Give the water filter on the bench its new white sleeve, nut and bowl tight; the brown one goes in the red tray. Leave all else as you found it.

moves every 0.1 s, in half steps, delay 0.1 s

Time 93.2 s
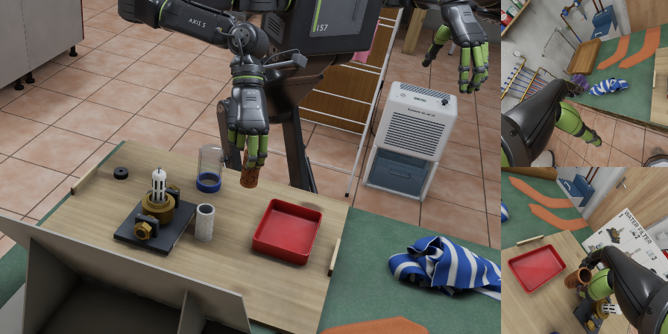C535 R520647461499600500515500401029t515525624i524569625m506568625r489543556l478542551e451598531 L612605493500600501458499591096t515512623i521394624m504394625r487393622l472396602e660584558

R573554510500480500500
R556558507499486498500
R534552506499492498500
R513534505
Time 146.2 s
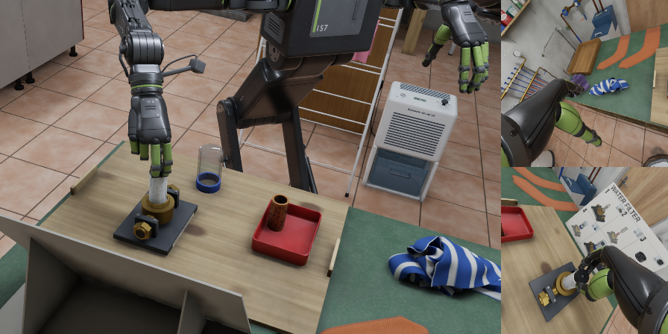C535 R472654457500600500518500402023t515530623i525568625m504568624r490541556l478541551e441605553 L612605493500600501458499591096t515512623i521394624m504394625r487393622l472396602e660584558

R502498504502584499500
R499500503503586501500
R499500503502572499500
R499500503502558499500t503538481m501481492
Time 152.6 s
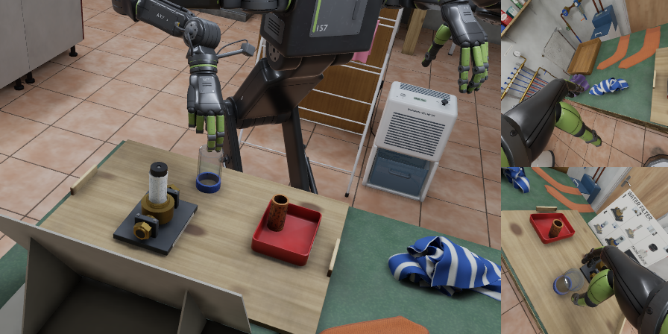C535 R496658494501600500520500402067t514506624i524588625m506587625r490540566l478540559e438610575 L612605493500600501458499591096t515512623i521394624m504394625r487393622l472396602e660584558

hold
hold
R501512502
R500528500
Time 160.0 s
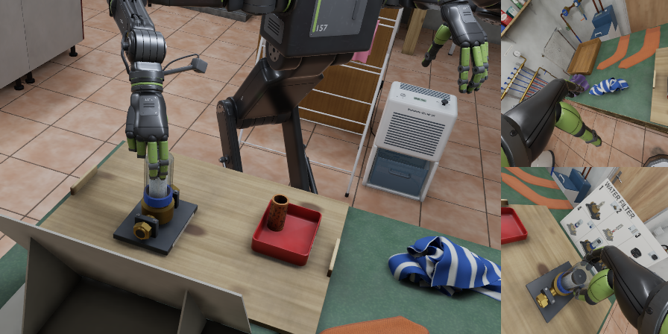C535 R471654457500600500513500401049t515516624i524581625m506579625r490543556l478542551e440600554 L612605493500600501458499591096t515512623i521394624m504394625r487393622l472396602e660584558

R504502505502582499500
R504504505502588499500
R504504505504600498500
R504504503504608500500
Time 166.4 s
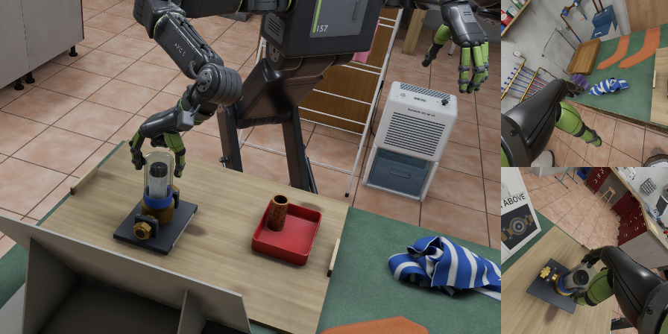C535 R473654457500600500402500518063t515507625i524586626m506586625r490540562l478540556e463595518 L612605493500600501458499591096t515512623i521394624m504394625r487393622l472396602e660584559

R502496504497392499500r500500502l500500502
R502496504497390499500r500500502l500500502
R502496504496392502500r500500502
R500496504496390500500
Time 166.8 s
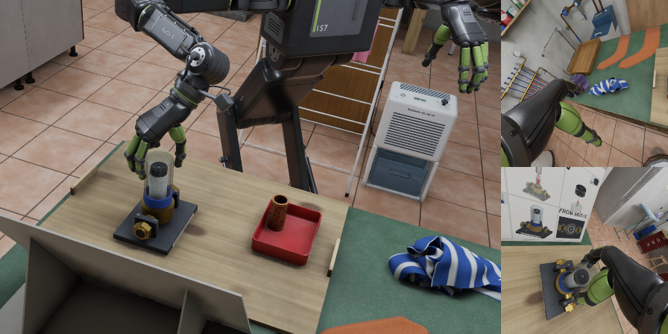C535 R473654457500600500420500440063t515508625i524586626m506586625r490540565l479539559e449599534 L612605493500600501458499591096t515512623i521394624m504394625r487393622l472396602e660584559

R500494504496396500500e467530580
R499492503496406500500
R499494503496412500500
R496496502496418500500
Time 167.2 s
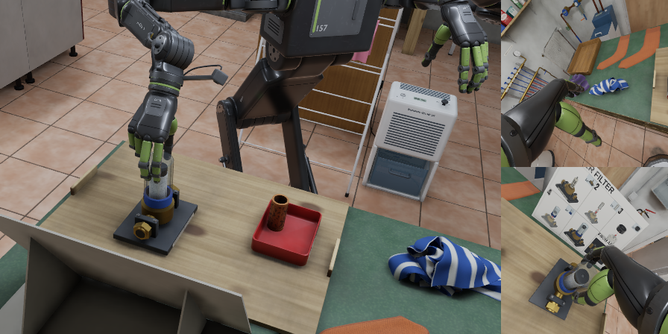C535 R472654457499600500485500401063t515508625i524586626m506586625r490540566l479539560e442604550 L612605493500600501458499591096t515512623i521394624m504394625r487393622l472396602e660584559

R498496501497424499500
R498496501498424501500
R498496501498422501500
R498496501498420501500
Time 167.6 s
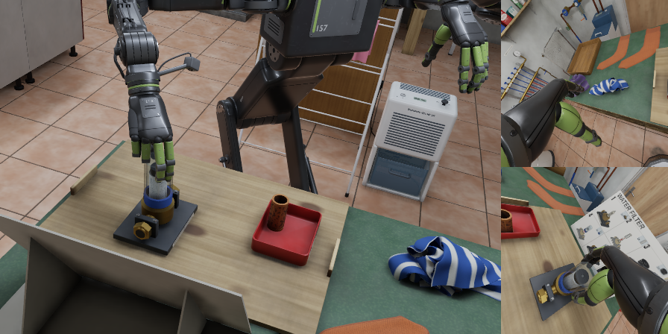C535 R472654458499600500544500410063t515508625i524586626m506586625r490540566l479539560e441605553 L612605493500600501458499591096t515512623i521394624m504394625r487393622l472396602e660584559

R501496502496424502500t500511500i499490500m500488500
R501496502496430502500
R502496504498448501500t500505500i500498500m500499500
R501498506500476500500t500502499m500499498l500500499
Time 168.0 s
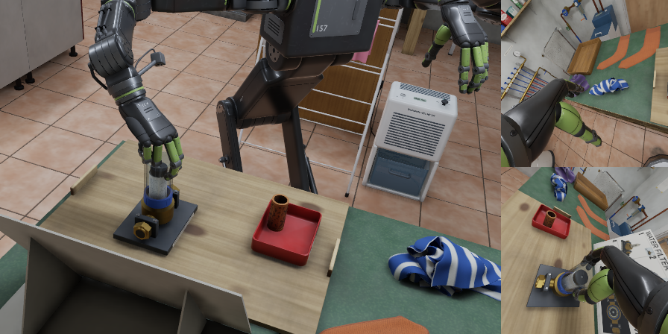C535 R472654457500600499584500446052t515514625i524581626m506580626r490540566l479539560e444602545 L612605492500600501458499591096t515512623i521394624m504394625r487393622l472396602e661584559

Rt500512498i499496499m500495498r500501498l500500497
Rt501520496i499490498m500489497r500500497l501500497
Rt501518497r500500497
R502496504500512500500t502521496i499486498m500485497r500500497l501501498
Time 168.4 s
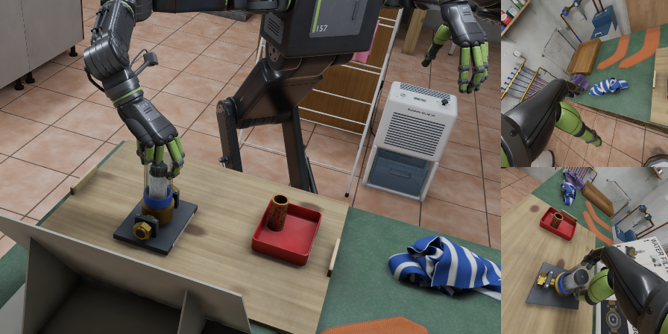C535 R472654457500600499587499451050t515516624i523582625m505581625r490540563l479539557e445601542 L612605493500600501458499591096t515512623i521394624m504394625r487393622l472396602e661584559

R501496506500532500500r500500497l501500498
R501496506502552499500r500500497l500500498
R501496506502568499500r500500497l500500498e485518544
R501496506501578497500
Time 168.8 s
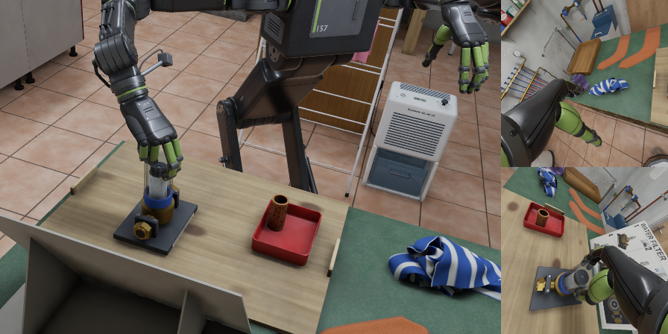C535 R472654457500600500570500428050t514516624i524581625m505581625r490540560l479540554e443603547 L612605492500600501458499591096t515512623i521394624m504394625r487393622l472396602e661584559

R501496506501580497500t503521496r500501498l500501498
R501496506502576499500
R503496505502576499500
R503498505502580499500r499501499l500501499
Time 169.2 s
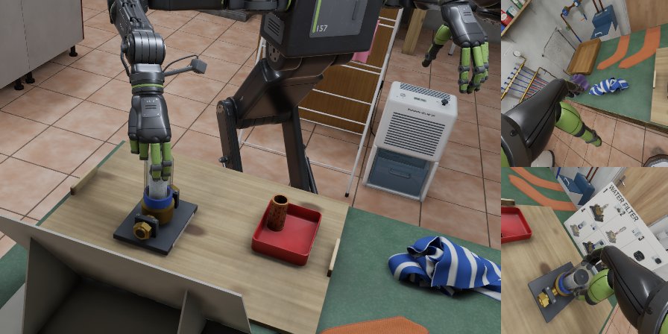C535 R472654457500600500517500401050t515516624i524581625m505581625r490541558l479541552e441604554 L612605492500600501458499591096t515512623i521394624m504394625r487393622l472396602e661584559

R503500505504584498500
R503500505504588498500
R503502505504600500500r500501499
R502502504504610500500
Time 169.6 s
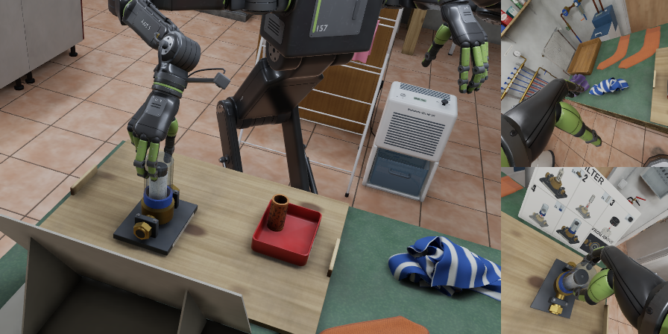C535 R472654457501600499454500411050t516516624i524581625m506580625r490542557l478542552e442602549 L612605493500600501458499591096t515512623i521394624m504394625r487393622l472396602e661584559

R502502504504614500500
R500502504506612499500e559476408 Le496502497
R500502504506612499500
R499502503504614500500
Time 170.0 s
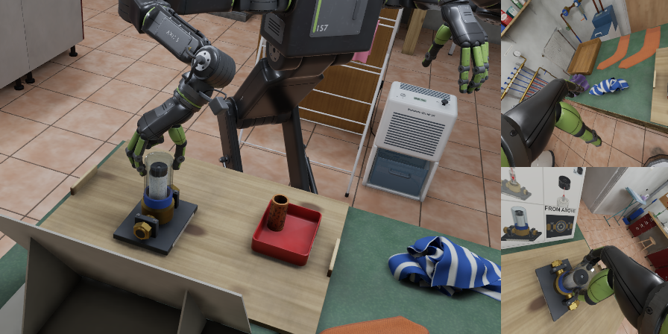C535 R473654457500600499403500477050t517515624i524580625m506579624r490542556l478542551e452598530 L612605493500600501458499591096t515512623i521394624m504394625r487393622l472396602e660584558

R500502504504612498500t499524495i499489499m500489498r500501499
R500502504502606499500t499516498i499494500m500493500
R500500504502588499500t500504500i500499500m500499500r500499500e552496456
R500500504501562497500t501499500i500502500m500502500r500499500
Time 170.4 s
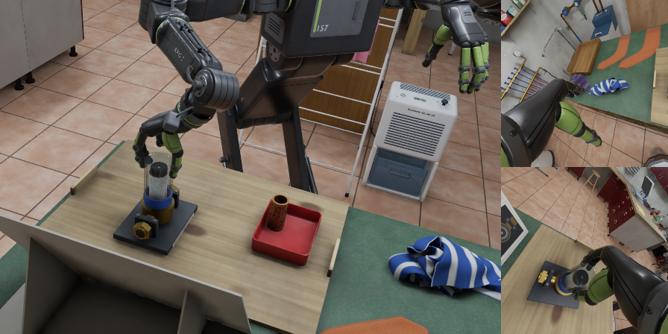C535 R473654457499600499416500554051t516513624i524579625m506578625r490543556l478542551e465597516 L612605492500600501458499591096t515512623i521394624m504394625r487393622l472396602e660584558

R500500504499532498500t501497500i500504500m500504500
R500500504500502500500t501495500i500506500m500506500r500500501l500500501
R501498502500468500500t500496500i500504500r500498503e491490509
R501498502498440501500r500499506l501498505
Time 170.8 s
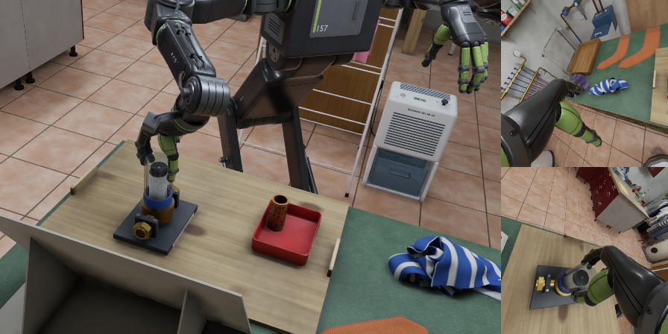C535 R473655457500600500425500566061t516509624i524584625m506584625r490542557l478542552e469596513 L612605493500600501458499591096t515512623i521394624m504394625r487393622l472396602e660584558

R502496504498414501500t499500500r500499504l500499503
R503496505498396501500m501500501r500500503l501497504
R502496504498392501500r500500502l501498503
R502498504497392499500r500500502
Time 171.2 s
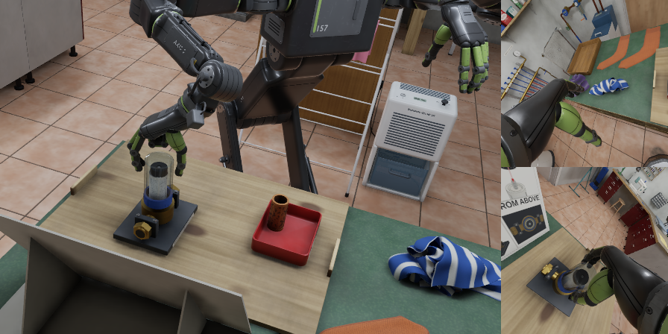C535 R473654457500600500400500504063t516508624i524585625m506585625r490540562l479539556e460595521 L612605493500600501458499591096t515512623i521394624m504394625r487393622l472396602e660584558

R502496504497390499500r500500502
R502496504496390502500r500500502l500501501
R502496504496392500500r500500502
R500494504496394500500l500501501e466530582
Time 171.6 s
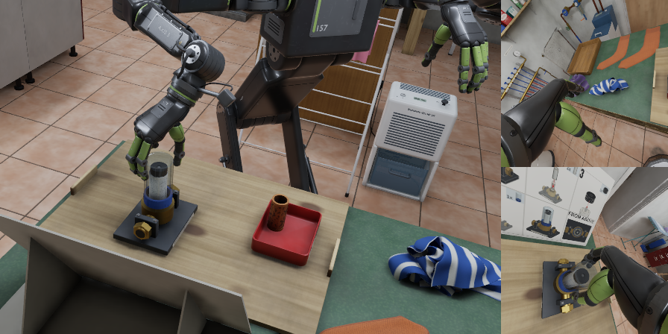C535 R473655457500600500430500429062t515508624i524585625m507585626r490540565l479539559e447600538 L612605493500600501458499591096t515512623i521394624m504394625r487393622l472396602e660584558

R499494503496402500500
R501494502496412500500
R499494503496418500500
R499496503497422499500
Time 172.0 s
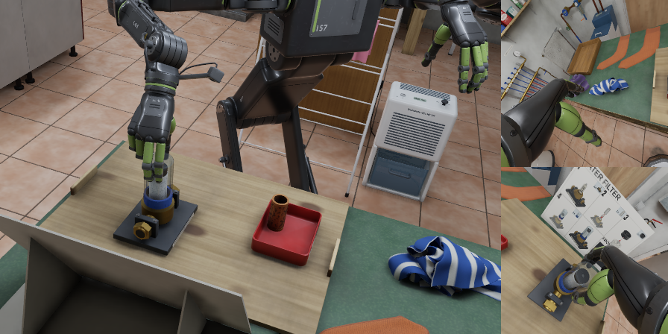C535 R472654458499600500496500400063t515508624i524585625m507585626r490540566l479539559e441605552 L612605493500600501458499591096t515512623i521394624m504394625r487393622l472396602e660584558

R496496502498424501500
R496496502498424501500
R499496503498422501500
R501498502496424502500t500507500i500492500m500493499
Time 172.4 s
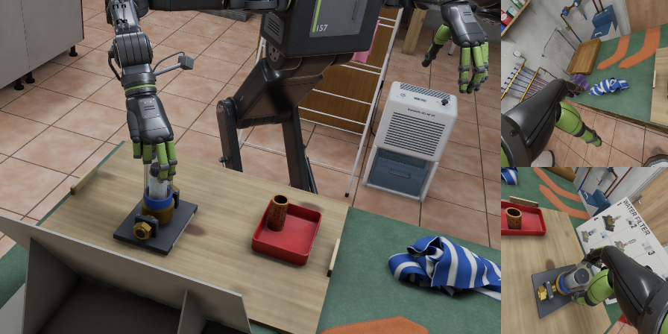C535 R472655458500600500553500415063t515508624i524585625m507585626r490540566l479539559e441604552 L612605493500600501458499591096t515512623i521394624m504394625r487393622l472396602e660584558

R501498502496430502500t500512500i500499501m500499500
R502496504498440501500t500502500i500499500
R503496505500466500500t500502500i500497500m500498500r500500499
R502496504500494500500t500510498i499491499m500492498r500500497l500500498
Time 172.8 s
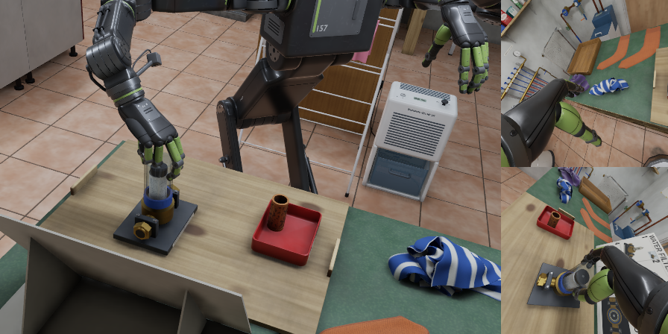C535 R472654458500600499586500449055t516514625i524583625m506584626r490540566l479539559e444602544 L612605492500600501458499591096t515512623i521394624m504394625r487393622l472396602e660584558

R500496504500522500500t501522496i499487499m500486497
R500496504500546500500r500500497l501500497
R500496504502564499500t502521496i499486498m499486497r500500497
R500496504501574497500r500500497l501501498e486516542
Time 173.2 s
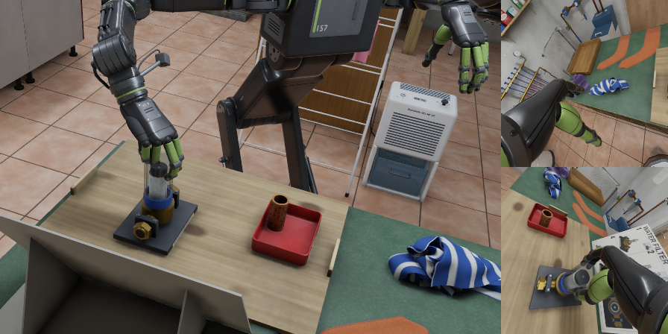C535 R473655458500600500573500431050t515517624i524581625m507582625r490540562l479539557e443603547 L612605493500600501458499591096t515512623i521394624m504394625r487393622l472396602e661584558

R500496504501578497500r500500497l500500498
R500496504502578499500t502521496l500500498
R500498504502578499500r500501497l500500498
R500498504502578499500
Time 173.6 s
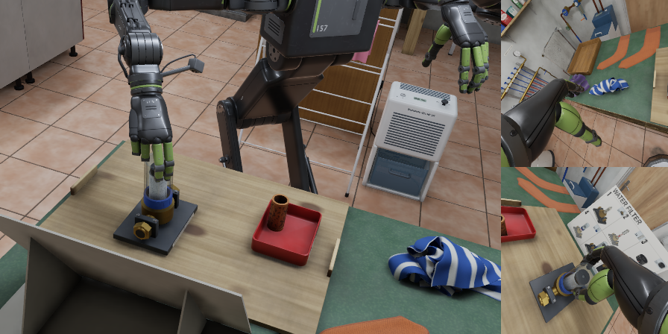C535 R473655457500600500522500403050t515517624i524580625m506582625r490540559l479540554e441604554 L612605492500600501458499591096t515512623i521394624m504394625r487393622l472396602e660584558

R500500504503582501500l500501498
R500500504503586501500
R498502505504596500500m500487498r499501499
R498502505506606499500
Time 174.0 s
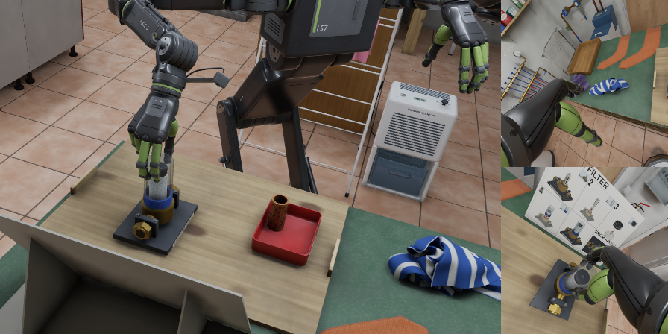C535 R473654457501600499460499408050t517516624i525580625m506581625r490541557l479541552e442602550 L612605493500600501458499591096t515512623i521394624m504394625r487393622l472396602e660584558

R498504505504612500500r499501499l500501499
R498504505504614500500e555478406 Le497498499
R498504505506614499500
R498502505506614499500
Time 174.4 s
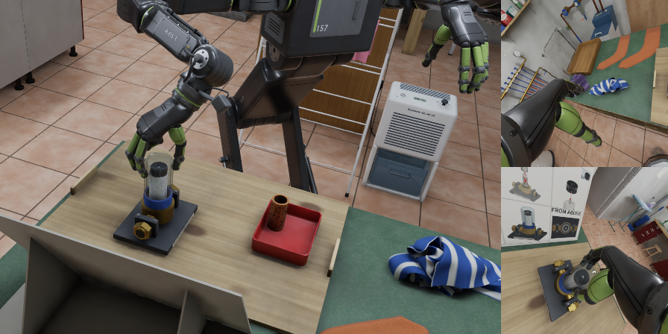C535 R473654457501600498405500468050t518515625i525579625m506580625r490542556l478542551e450599532 L612605493500600501458499591096t515512623i521394624m504394625r487393622l472396602e660584558

R499502507504612500500
R501502506504612498500t498520496i498491499m500492498r500501500
R501502506504596498500t499509499i499496500m500497500
R501502506502572499500t501500500i500501500m500501500r500499500e544494466
